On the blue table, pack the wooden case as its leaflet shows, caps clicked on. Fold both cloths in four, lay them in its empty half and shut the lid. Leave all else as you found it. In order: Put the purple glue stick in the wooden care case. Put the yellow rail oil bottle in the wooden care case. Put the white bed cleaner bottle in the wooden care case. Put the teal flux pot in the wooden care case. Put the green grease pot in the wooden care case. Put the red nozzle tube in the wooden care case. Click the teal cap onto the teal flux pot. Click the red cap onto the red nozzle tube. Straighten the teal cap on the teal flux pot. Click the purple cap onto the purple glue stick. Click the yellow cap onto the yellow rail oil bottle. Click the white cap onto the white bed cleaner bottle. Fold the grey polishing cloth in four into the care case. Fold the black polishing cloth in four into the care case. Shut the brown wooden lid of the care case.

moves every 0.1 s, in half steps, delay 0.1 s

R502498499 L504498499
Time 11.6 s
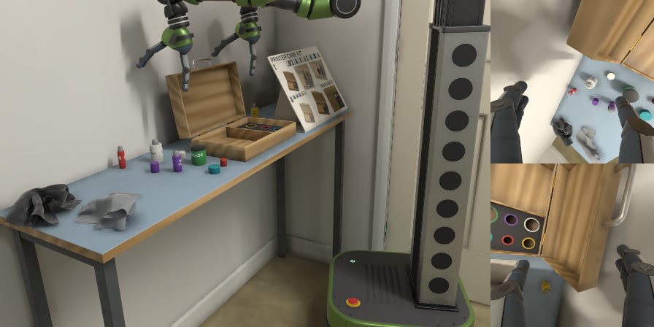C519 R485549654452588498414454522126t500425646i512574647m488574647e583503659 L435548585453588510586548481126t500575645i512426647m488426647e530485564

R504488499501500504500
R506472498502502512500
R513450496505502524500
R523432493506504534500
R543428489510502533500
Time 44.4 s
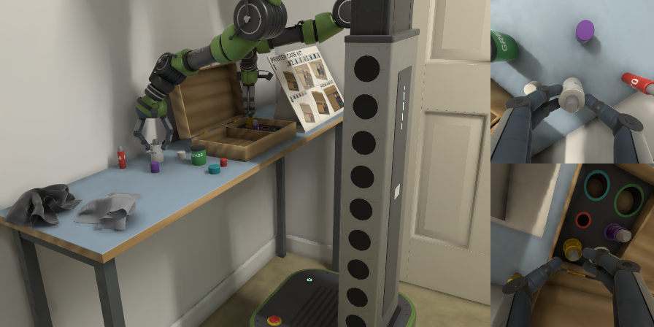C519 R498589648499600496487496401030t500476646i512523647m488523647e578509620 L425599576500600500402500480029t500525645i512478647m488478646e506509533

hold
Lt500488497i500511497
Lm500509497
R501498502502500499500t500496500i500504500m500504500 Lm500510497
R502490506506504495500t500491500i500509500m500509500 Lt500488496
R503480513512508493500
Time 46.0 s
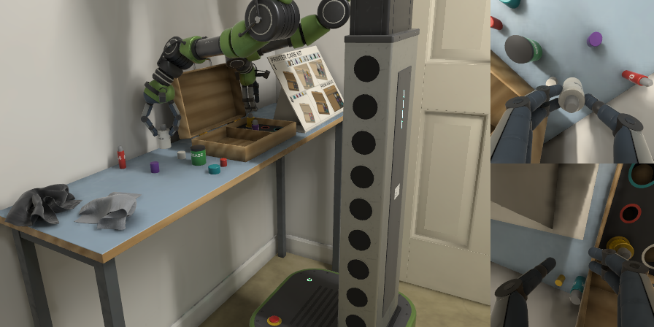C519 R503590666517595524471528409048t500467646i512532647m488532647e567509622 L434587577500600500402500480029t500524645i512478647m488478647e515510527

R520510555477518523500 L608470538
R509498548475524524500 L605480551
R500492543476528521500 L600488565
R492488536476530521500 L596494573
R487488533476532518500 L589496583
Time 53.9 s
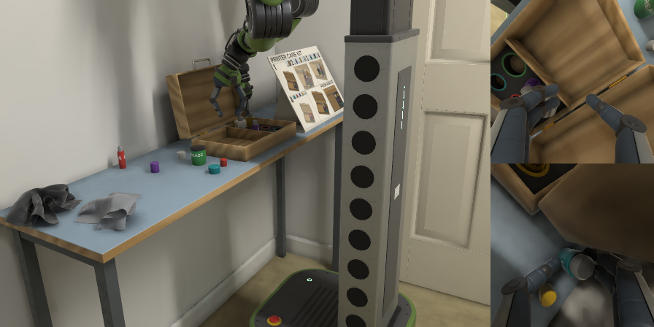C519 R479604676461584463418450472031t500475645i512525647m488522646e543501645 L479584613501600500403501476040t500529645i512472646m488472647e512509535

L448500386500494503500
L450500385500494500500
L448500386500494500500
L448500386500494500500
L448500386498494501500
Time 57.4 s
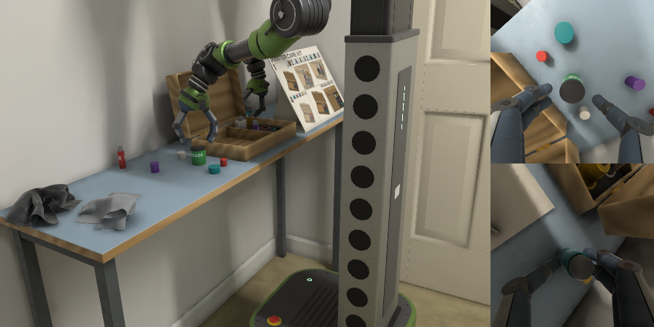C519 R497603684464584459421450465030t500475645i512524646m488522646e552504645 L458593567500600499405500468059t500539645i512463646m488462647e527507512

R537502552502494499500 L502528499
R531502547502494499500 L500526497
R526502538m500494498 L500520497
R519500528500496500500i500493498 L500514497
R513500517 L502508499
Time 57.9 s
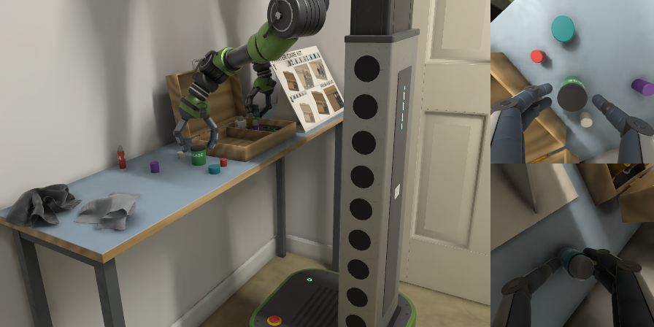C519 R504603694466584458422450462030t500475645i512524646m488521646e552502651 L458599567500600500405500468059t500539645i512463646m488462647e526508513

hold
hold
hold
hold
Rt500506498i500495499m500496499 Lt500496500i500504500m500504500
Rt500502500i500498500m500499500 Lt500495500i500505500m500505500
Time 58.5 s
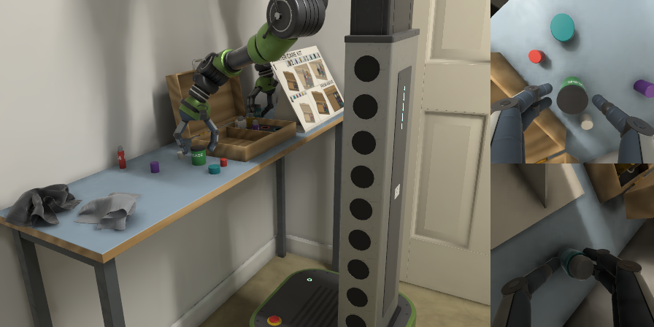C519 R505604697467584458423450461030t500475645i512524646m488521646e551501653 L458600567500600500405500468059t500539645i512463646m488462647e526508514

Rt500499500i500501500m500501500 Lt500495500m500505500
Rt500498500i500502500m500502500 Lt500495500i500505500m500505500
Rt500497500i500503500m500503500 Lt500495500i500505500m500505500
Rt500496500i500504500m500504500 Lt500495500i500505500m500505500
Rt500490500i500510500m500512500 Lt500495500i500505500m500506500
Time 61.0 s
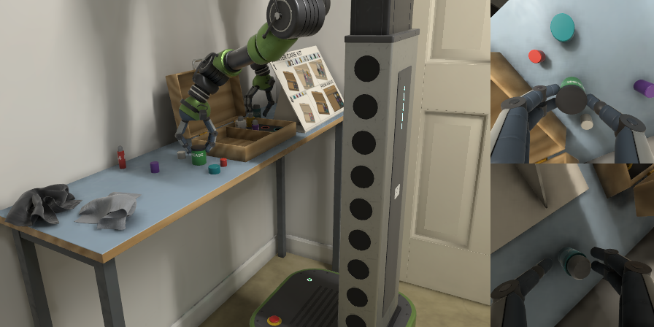C519 R505602696477593471417466457056t500462645i512535646m488536646e552503646 L458600567500600500405500468036t500527645i512473647m488474646e526508514

R497490492530504477500
R497492492530504477500
R498492494526504478500
R496492495524504479500
R498494497519502483500
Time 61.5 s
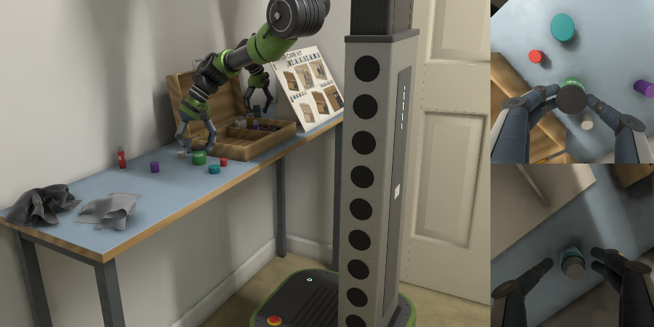C519 R505601695491599490412488454056t500463645i512535646m488536646e551504641 L458600567500600500405500468036t500527645i512473647m488474646e526508514

R498496497516502488500
hold
R502498499505500496500
hold
hold
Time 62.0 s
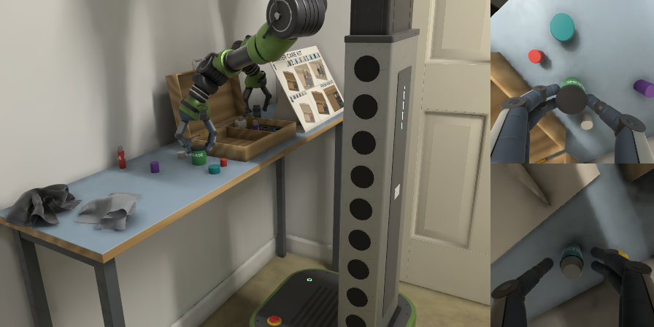C519 R504601695499600500411499455056t500463645i512535646m488536646e549504640 L458600567500600500405500468036t500527645i512473647m488474646e526508514

hold
Rt500504500i500496500m500496500
Rt500505500i500495500m500495500
Rt500505500i500495500m500495500
Rt500505500i500495500m500495500
Rt500505500i500495500m500495500
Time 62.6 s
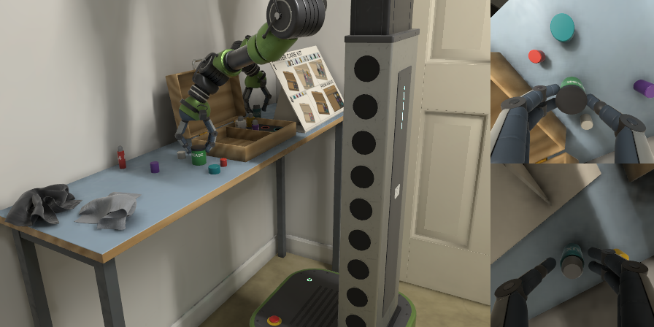C519 R504601695500600500411500455046t500468645i512531647m488531647e549504640 L458600567500600500405500468036t500527645i512473647m488474646e526508514

Rt500505500i500495500m500495500
Rt500505500i500495500m500495500
Rt500505500i500495500m500495500 Lt500488497i500511497m500510498
Rt500505500i500495500m500495500
Rt500505500i500495500m500495500
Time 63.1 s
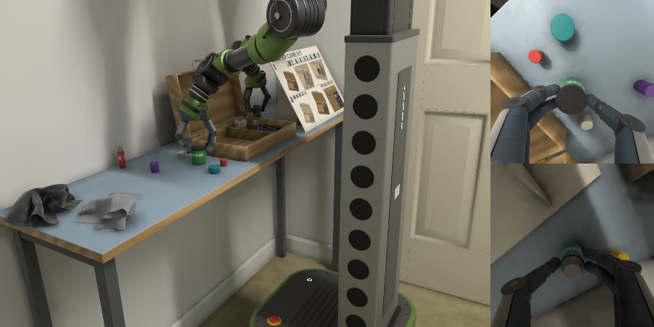C519 R504601695500600500411500455031t500475645i512524647m488524647e549504640 L458600567500600500405500468036t500527645i512474646m488474647e526508514

Rt500505500i500495500m500495500
Rt500502500i500499500m500499500
Rt500507497i500495498m500495498
Rt500512496i500492497m500492497
Rt500513495i500490496m500490496
Ri500489497m500490497
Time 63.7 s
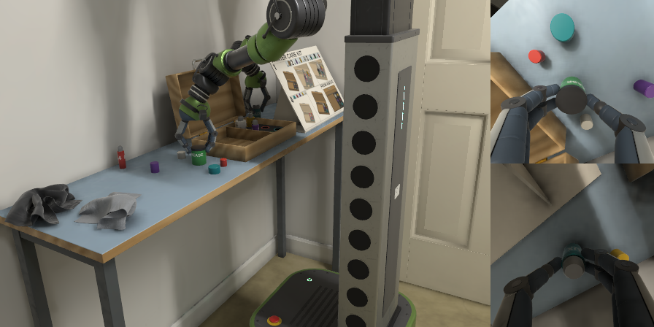C519 R504601695500600500411500455026t500478645i512521646m488521646e549504640 L458600567500600500405500468036t500527645i512474646m488474647e526508514

hold
hold
R500484497m500490497
R502472496500498500500
R506458491500490500500
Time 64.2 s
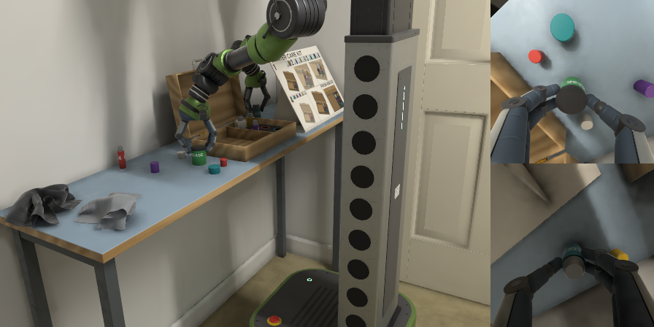C519 R504600695500600500411500455025t500479645i512521647m488521646e549504640 L458600567500600500405500468036t500527645i512474646m488474647e526508514

R509452486502478499500
R513454480503466498500
R513458477505460496500
R513466475505456496500
R511470471505456494500
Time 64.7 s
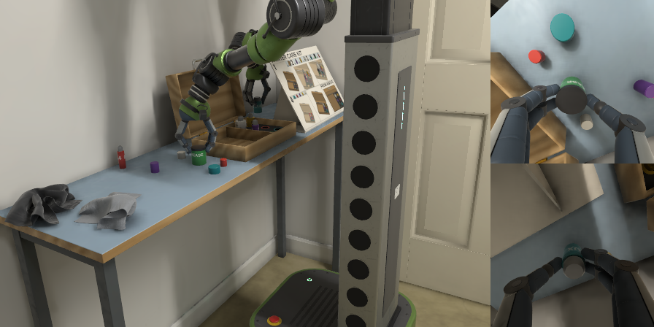C519 R506592693501600501420502440025t500479645i512521647m488521646e556507634 L458600567500600500405500468036t500527645i512474646m488474647e526508514

R510476470507454492500
R508480468508456491500
R506488465511456491500
R504496462513458490500
R502504460514458489500
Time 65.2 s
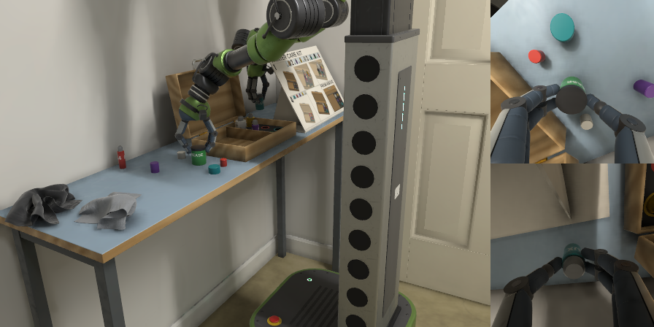C519 R507588687505600507441509420025t500479645i512521647m488521646e564509626 L458600567500600500405500468036t500527645i512474646m488474647e526508514

R500512460516458488500
R497520457519460488500
R496528452522464486500
R495532444524472482500
R491530436524480479500
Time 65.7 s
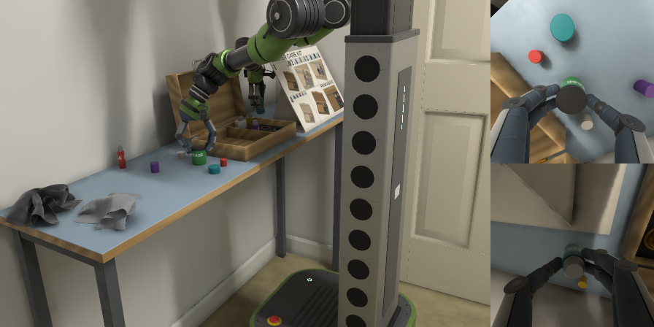C519 R507591679510597521465523409025t500479645i512521647m488521646e570509622 L458600567500600500405500468036t500527645i512474646m488474647e525508514

R486512430521496479500
R484490427515508481500
R490466427507512487500
R498452428498510491500
R510448427490500497500
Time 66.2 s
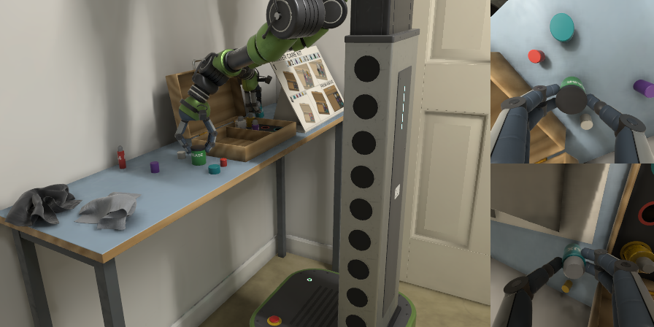C519 R505591667522592532470538412025t500479645i512521647m488521646e564509622 L457600567500600500405500468036t500527645i512474646m488474647e525508514

R520450427486492501500
R524460423482482506500
R530472421479476509500
R532484417476470511500
R535494418474468512500
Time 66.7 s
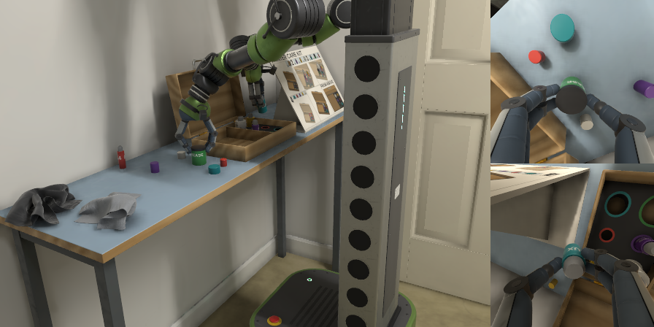C519 R508583652518595525477528407025t500479645i512521647m488521646e575510620 L458600567500600500405500468036t500527645i512474646m488474647e526508514

R540502421473468513500
R547506423473470513500
R556510432471472515500
R562514440471476515500
R559522455474482512500
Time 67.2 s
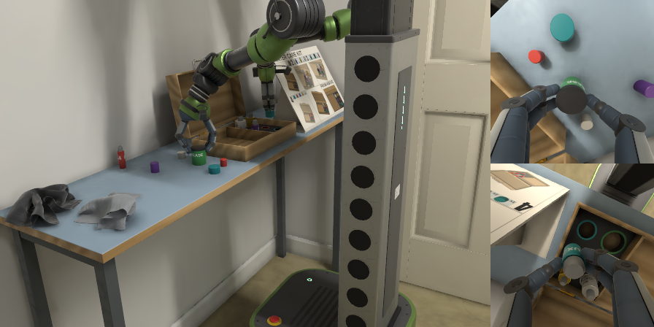C519 R516584637505599510495510401025t500479645i512521647m488521646e593508622 L458600567500600500405500468036t500527645i512474646m488474647e525508514

R547528469479488509500
R529532482486494505500
R516532491
R506526495
hold
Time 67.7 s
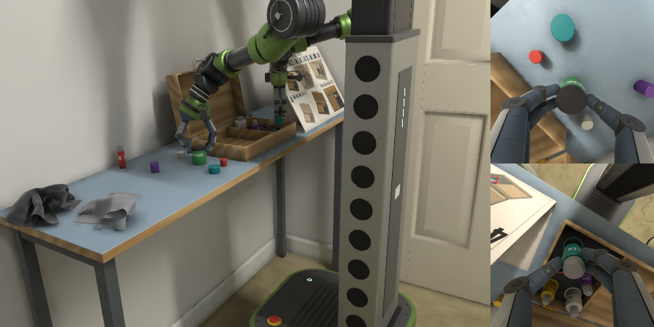C519 R523590632500600499501499400025t500479645i512521647m488521646e604505624 L458600567500600500405500468036t500527645i512474646m488474647e525508514

R499508498
hold
hold
hold
R503502500
R504506499
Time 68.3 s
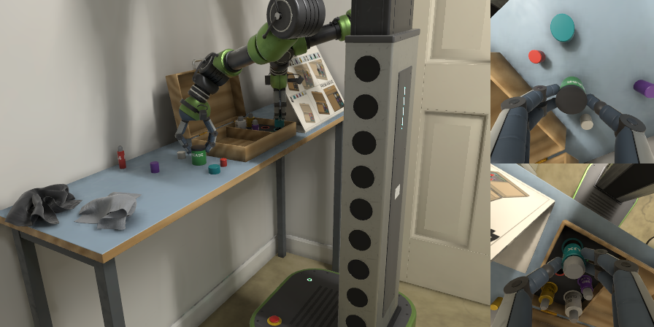C519 R523591632500600499501499400025t500479645i512521647m488521646e603505623 L458600567500600500405500468036t500527645i512474646m488474647e525508514

R504510499 Lt500489498i500511496m500511497
R504512499
R502516499
R502518499
R500520500t500511497i500488496
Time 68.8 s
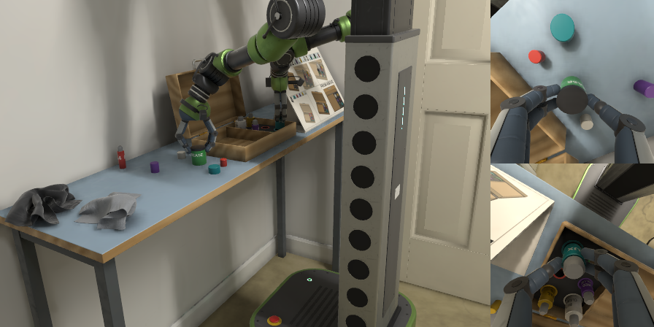C519 R523594632500600499501499400025t500479645i512521647m488521646e603505623 L458600567500600500405500468036t500528645i512475646m488475646e525508514

R500520500
R502520499
R502518499
R502514499
R500510500
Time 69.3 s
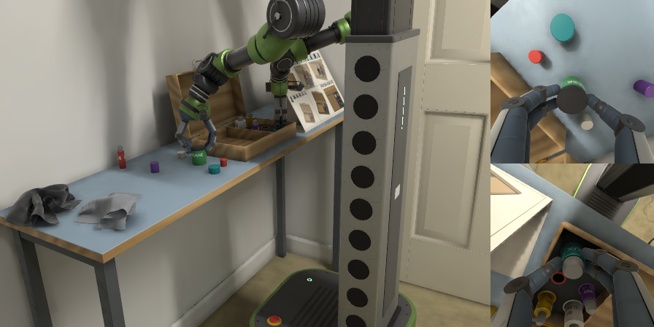C519 R523598632500600499501499400026t500478645i512521646m488521646e601505623 L458600567500600500405500468036t500528645i512475646m488475646e525508514

hold
R500502500
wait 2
Lt500487497i500509498m500509498
Rt500509497i500492497m500493498
Rt500503499i500497499m500497499
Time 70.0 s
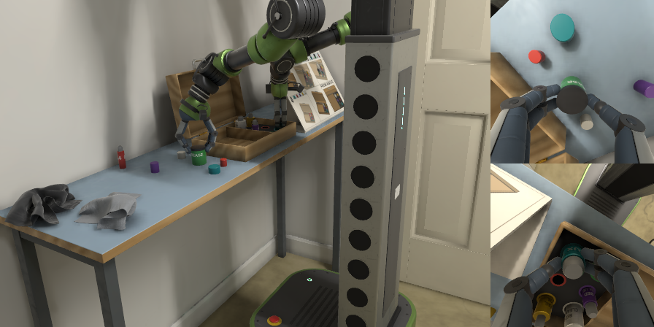C519 R523599632500600499501499400026t500478645i512521646m488521646e601506623 L458600567500600500405500468036t500528645i512474646m488475646e525508514

Rt500499500i500501500m500501500
Rt500498500i500502500m500502500
Rt500497500i500503500m500503500
Rm500503500
Ri500502500m500502500
Rt500499500i500502500
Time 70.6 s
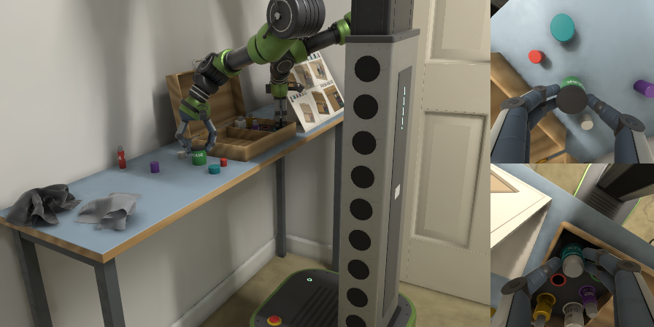C519 R523599632500600499501499400033t500474645i512524646m488525646e601505623 L458600567500600500405500468036t500527645i512474646m488474647e525508514

R502496499t500499500m500501500
R502482499
R500462500
R491438502503502498500
R482420503506506495500
R469410509511510491500
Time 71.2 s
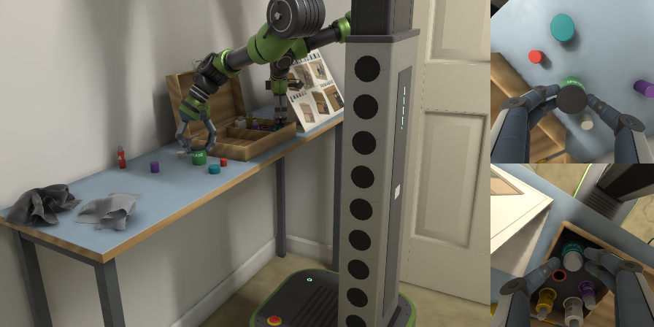C519 R523594632500600499501499400035t500473645i512526646m488526647e602505623 L458600567500600500405500468036t500527645i512474646m488474647e525508514

R458410514514514489500
R449422529519520485500
R447438543523524485500
R449464562528528484500
R453486574531530484500
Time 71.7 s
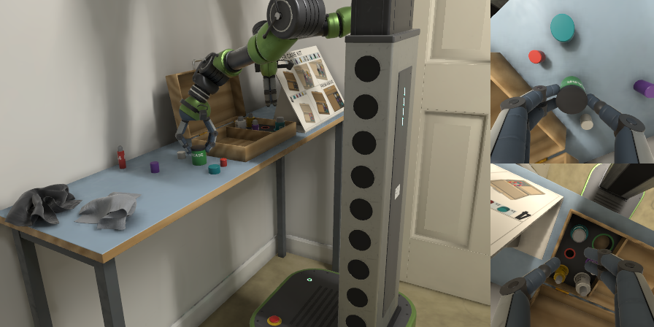C519 R516579636508599508492509401035t500473645i512526646m488526647e594507622 L458600567500600500405500468036t500527645i512474646m488474647e525508514

R460510583532530483500
R466526587531528484500 L502496499
R471538588529526485500 L502480499
R474548588529520488500 L502458499
R480556586525514493500 L503430500
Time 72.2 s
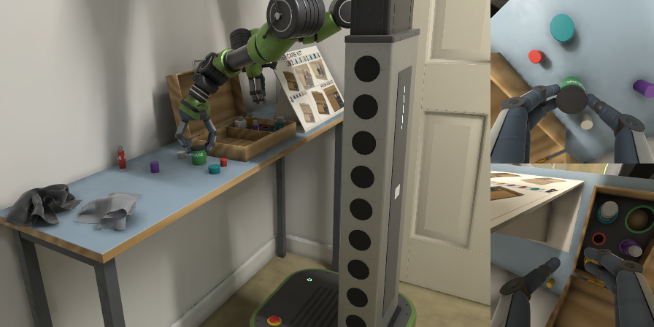C519 R508580651521595524475529408035t500473645i512526646m488526647e575510620 L458599567500600500405500468036t500527645i512474646m488474647e526508513

R488560583522504496500 L508412504
R496558576512490503500 L525416519
R502552572504478509500 L542434536
R505534562494472515500 L564460554
R505516556483470518500 L578480566
